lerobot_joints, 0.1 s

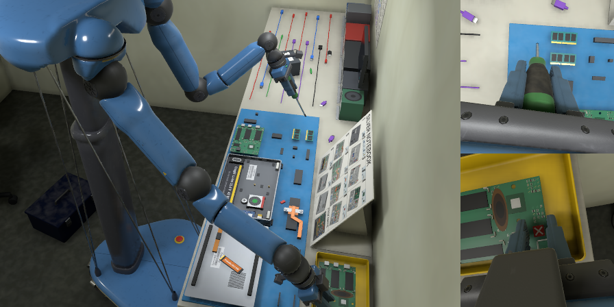R joints 23 43 33 19 -44 -32, 738 -438 30, 58 0 -81, -1 -100 -1, 26. L joints 25 13 114 12 -101 152, 541 382 183, 47 -1 -88, -11 -99 -5, 30. Torso joints 750. Base. Camera 618 -1194 1259, -15 73 -67, 98 19 -1
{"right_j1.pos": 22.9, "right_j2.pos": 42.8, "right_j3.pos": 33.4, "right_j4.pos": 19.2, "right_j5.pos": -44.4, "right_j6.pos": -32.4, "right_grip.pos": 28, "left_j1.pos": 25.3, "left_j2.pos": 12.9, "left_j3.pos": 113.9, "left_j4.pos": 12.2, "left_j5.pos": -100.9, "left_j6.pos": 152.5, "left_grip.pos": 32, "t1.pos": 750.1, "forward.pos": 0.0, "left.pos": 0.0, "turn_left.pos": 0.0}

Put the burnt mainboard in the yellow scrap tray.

{"right_j1.pos": 22.9, "right_j2.pos": 40.1, "right_j3.pos": 42.5, "right_j4.pos": 17.3, "right_j5.pos": -50.4, "right_j6.pos": -29.6, "right_grip.pos": 28, "left_j1.pos": 25.3, "left_j2.pos": 12.9, "left_j3.pos": 114.1, "left_j4.pos": 12.3, "left_j5.pos": -101.0, "left_j6.pos": 152.4, "left_grip.pos": 21, "t1.pos": 750.2, "forward.pos": 0.0, "left.pos": -0.1, "turn_left.pos": 0.0}
